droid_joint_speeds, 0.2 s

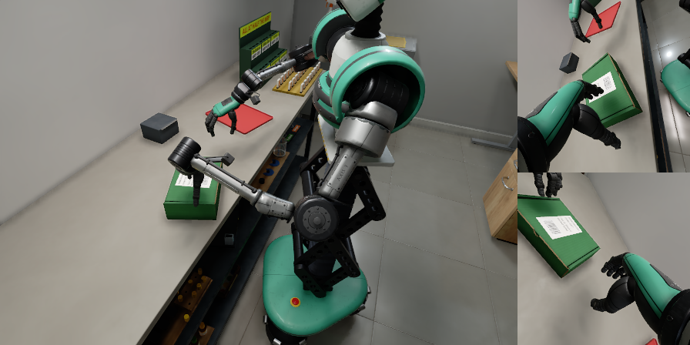R joints 28 59 -50 128 29 -61 42, 416 -142 989, 9 1 -100, 93 37 9, 60, tips 15 10 125, 21 84 126, 4 84 125, -12 85 121, -27 87 110. L joints 24 35 -19 99 70 -88 -58, 450 181 987, 6 4 -100, -13 99 3, 96, tips 15 12 123, 21 -105 125, 4 -107 126, -13 -107 122, -28 -104 102. Torso joints 390. Base. Camera 261 836 1594, 1 -77 -63, -100 -3 3

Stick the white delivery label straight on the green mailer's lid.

[-0.01, 0.02, 0.01, 0.00, 0.01, 0.02, 0.00, 0.38, 0.000, 0.000, 0.000, 0.000, 0.000, 0.000, 0.000, 0.000, 0.000, 0.000, 0.000, 0.000, 0.000, 0.000, 0.000, 0.15, 0.21, 0.29, -0.51, 0.34, -0.18, -0.31, 0.00, 0.000, 0.000, 0.000, 0.000, 0.000, 0.000, 0.000, 0.006, 0.000, 0.000, 0.000, 0.000, 0.000, 0.000, 0.000, 0.000, 0.000, 0.000, 0.00]
